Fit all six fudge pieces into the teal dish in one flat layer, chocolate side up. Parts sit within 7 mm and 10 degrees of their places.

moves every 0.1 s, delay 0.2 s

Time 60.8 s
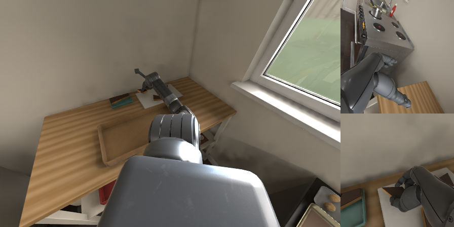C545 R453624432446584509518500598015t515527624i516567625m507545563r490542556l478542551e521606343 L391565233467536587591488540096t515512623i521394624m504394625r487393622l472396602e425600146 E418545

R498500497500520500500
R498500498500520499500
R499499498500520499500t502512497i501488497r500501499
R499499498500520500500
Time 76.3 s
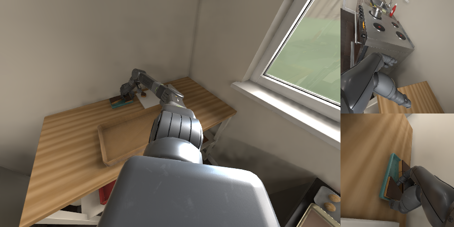C545 R428633417491595529405500470027t514518624i515575625m507545563r490543556l478542551e506587356 L391565233467536587591488540096t515512623i521394624m504394625r487393622l472396602e426600146 E418545

R500488499t501496500i500504500m500500506r500497504l501498505
R501479499500501499500m500499505r500498504l500499504
R503475500497507499500l501499504
R505477502495513498500l500500502
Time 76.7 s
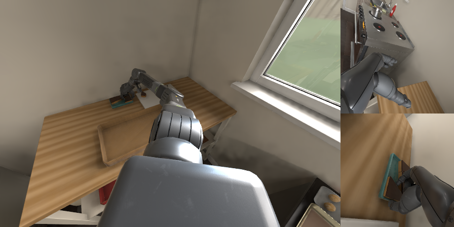C545 R428632417490595529405500470030t515516624i515578625m507544570r490541561l478540555e506587356 L391565234467536587591488540096t515512623i521394624m504394625r487393622l472396602e426600146 E418545

R506483504493517499500r500501502
R507488504493519499500l500500501
R507492504493519499500
R507493504493519500500m500500501
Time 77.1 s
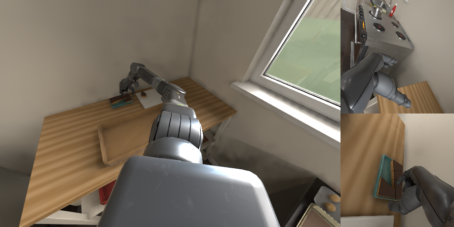C545 R429624418495597526402500481032t515514624i515579625m507543574r490540565l479539559e508582358 L391565233467536587591488540096t515512623i521394624m504394625r487393622l472396602e426600146 E418545

R507494504493519501500
R508495504493519501500
R508496504493519501500
R508497504493519501500
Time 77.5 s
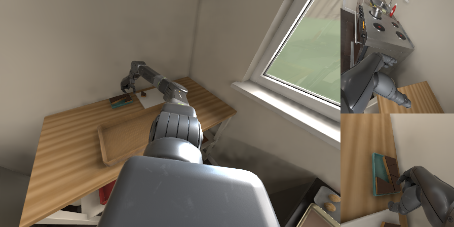C545 R432621420501599515401500511032t515514624i515579625m507543574r490541566l478539560e510581358 L391565233467536587591488540096t515512623i521394624m504394625r487393622l472396602e426600146 E418545

R508497504493519502500
R508498504493519503500
R508498503493519503500
R508498503494519503500
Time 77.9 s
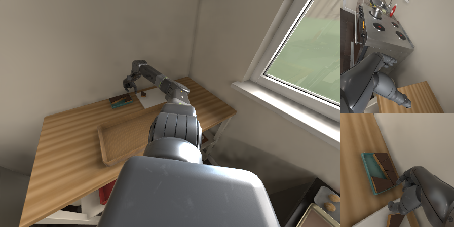C545 R436620421502600504407500537032t515514624i515579625m507543574r490541566l478539560e512581358 L391565233467536587591488540096t515512623i521394624m504394625r487393622l472396602e426600146 E418545

R508498504494519504500
R508498504494519505500
R509499503494519505500
R509499503495519505500
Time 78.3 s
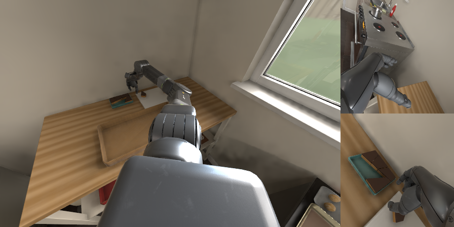C545 R439620423497600495420500560032t515514624i515579625m507543574r490541566l478539560e515582358 L391565233467536587591488540096t515512623i521394624m504394625r487393622l472396602e426600146 E418545

R509499503496518505500
R508499503496518505500
R509499503496519506500
R509499502496519506500e508508495
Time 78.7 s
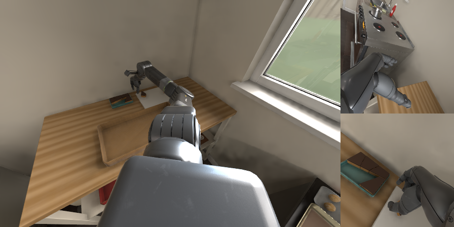C545 R442620424487599490438500578032t515514624i515579625m507543574r490541566l478539560e518586356 L391565233467536587591488540096t515512623i521394624m504394625r487393622l472396602e426600146 E418545

R509499502497519506500
R508499503497519506500
R508500503497519507500
R508499502498518507500
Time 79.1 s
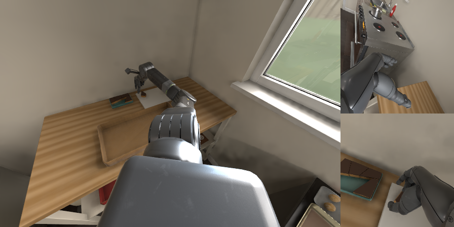C545 R445620426476597490460500592032t515514624i515579625m507543574r490541566l478539560e521589353 L391565233467536587591488540096t515512623i521394624m504394625r487393622l472396602e425600146 E418545

R509499502499519507500
R509500501499519507500
R508500501500519507500
R508501502500519507500
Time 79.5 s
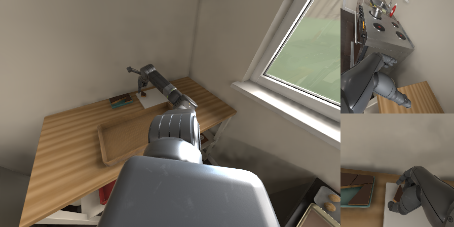C545 R448620427465593495485500599032t515514624i515579625m507543574r490541566l478539560e522595350 L391565233467536587591488540096t515512623i521394624m504394625r487393622l472396602e425600146 E418545

R508501502501519507500
R508502501501519507500
R507503501501518507500
R506504501502517507500e498512491
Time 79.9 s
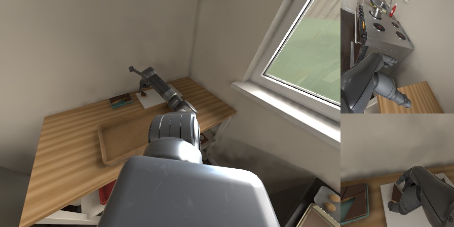C545 R451620429455589505512500599032t515514624i515579625m507543574r490541566l478539560e522601346 L391565234467536587591488540096t515512623i521394624m504394625r487393622l472396602e425600146 E418545

R505507500502514505500
R504508500501510503500
hold
hold
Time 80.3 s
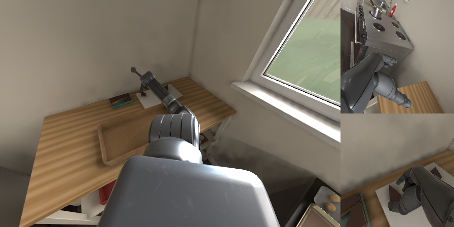C545 R454622430450585519534500594032t515514624i515579625m507543574r490541566l478539560e522606343 L391565234467536587591488540096t515512623i521394624m504394625r487393622l472396602e425600146 E418545

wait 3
R499499499
hold
hold
R499499500
R499503500
R499507499501501500500
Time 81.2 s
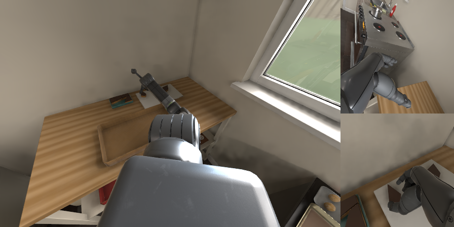C545 R454624430450584520538500592032t515514624i515579625m507543574r490541566l478539560e521607342 L391565234467536587591488540096t515512623i521394624m504394625r487393622l472396602e425600146 E418545

R499513499
R499515499
R499514499
R499510499
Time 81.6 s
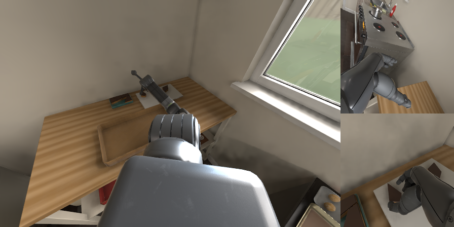C545 R454627431450584521539500592032t515514624i515579625m507543574r490541566l478539560e521608341 L391565234467536587591488540096t515512623i521394624m504394625r487393622l472396602e425600146 E418545

R500506499
hold
hold
Rt500503500i500497500
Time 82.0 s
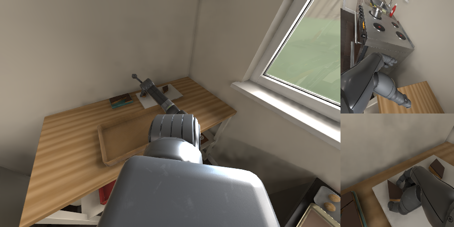C545 R454632431450584521539500592032t515514624i515579625m507543574r490541566l478539560e520610340 L391565234467536587591488540096t515512623i521394624m504394625r487393622l472396602e425600146 E418545

Rt500508500i500492500
Rt500512500i500488500
Rt500507500i500493500
Ri501496499m500500499r500500499l500500499
Rt501507498i502492498m500500497r500500497l501500498
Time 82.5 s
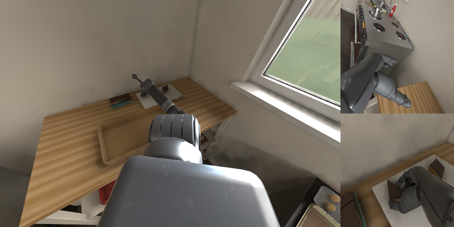C545 R454632431450584522539500592022t515521624i515572625m507543574r490541566l478539560e520610340 L391565234467536587591488540096t515512623i521394624m504394625r487393622l472396602e425600146 E418545

Rt501513497i502487497l501500497
Rm500500497r500500497
Rt501514497i501486497m500500497r500500497l501500497
R499496499m500500497r500500497
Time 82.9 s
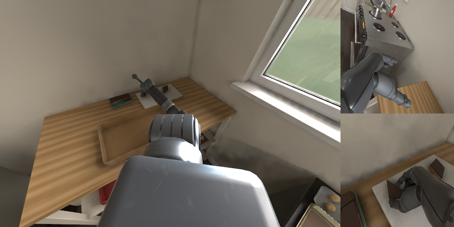C545 R454632431450584521539500592020t515522624i516571625m507543572r490541564l479539558e520610340 L391565234467536587591488540096t515512623i521394624m504394625r487393622l472396602e425600146 E418545

R499493499m500500497r500500497l501501498
R499487499m500500497r500500497l500500498
R500483499
R500482499m500500497r500501497l500500498
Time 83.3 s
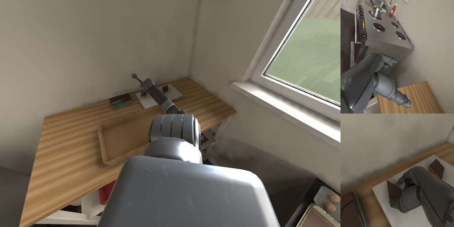C545 R454631431450584522539500592019t515523624i515569625m507543568r490540561l480539555e520610340 L391565234467536587591488540096t515512623i521394624m504394625r487393622l472396602e425600146 E418545

R500485499
R500490499
Rm500501498r499501499l500501499
hold
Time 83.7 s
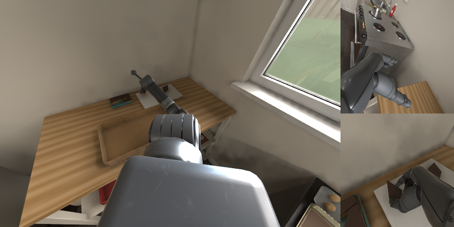C545 R454625430450584522539500592019t515523624i515569625m507543565r491541557l479539552e520608341 L391565234467536587591488540096t515512623i521394624m504394625r487393622l472396602e425600146 E418545

hold
R495493496500503500500m500501499r500501499l500501499
R488487492500506500500e491497505
R478487486500512500500e482498506
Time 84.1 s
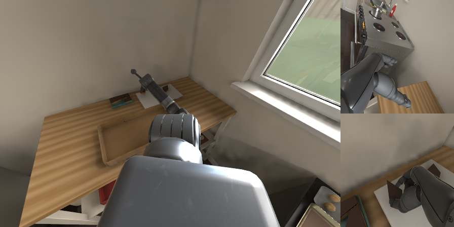C545 R454624430450584522539500592019t515523624i515569625m507544563r490542557l479540552e520608341 L391565234467536587591488540096t515512623i521394624m504394625r487393622l472396602e425600146 E418545

R470491480500516500500
R465495477500519500500
R463497476500520500500
R463499476500521499500
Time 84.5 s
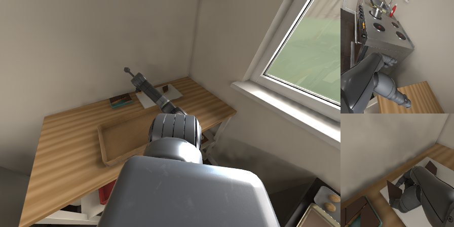C545 R447620426453584528552500586020t515523624i515569625m507545562r490542556l478541551e514608343 L391565233467536587591488540096t515512623i521394624m504394625r487393622l472396602e425600146 E418545

R463499476500521500500
R463498476500520500500
R463498476500520500500
R463498476500520500500
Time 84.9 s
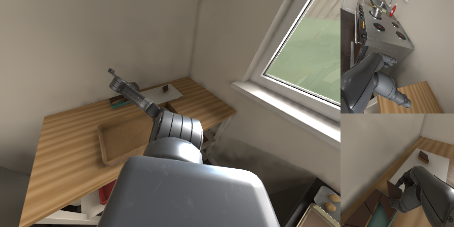C545 R433620418464584541574500567020t515523624i515569625m507545562r490543556l478541551e495608342 L391565234467536587591488540096t515512623i521394624m504394625r487393622l472396602e425600146 E418545

R464499476500520500500
R464502476500520500500
R467505478500519500500
R475511483500514500500
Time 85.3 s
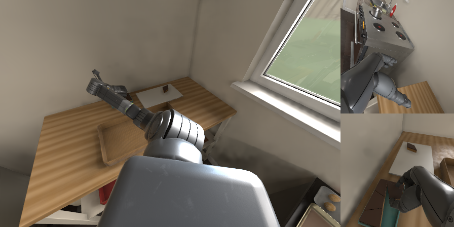C545 R419620409476584549590500544020t515523624i515569625m507545562r490543556l478541551e472604337 L391565234467536587591488540096t515512623i521394624m504394625r487393622l472396602e426600146 E418545

R485514488500508500500
R494511494500504500500
hold
hold
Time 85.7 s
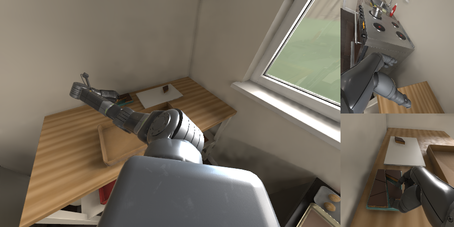C545 R409625403487584553597499525020t515523624i515569625m507545562r490542556l478541551e456597331 L391565234467536587591488540096t515512623i521394624m504394625r487393622l472396602e426600146 E418545

hold
hold
hold
hold
hold
